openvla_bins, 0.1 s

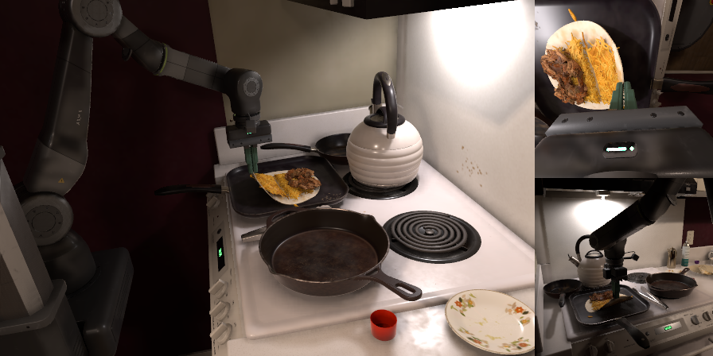R -40 -27 1149, 9 90 43, -97 18 -18, 2. Camera 557, -10 -90 -43

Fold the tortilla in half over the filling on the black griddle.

135 121 126 127 126 132 0
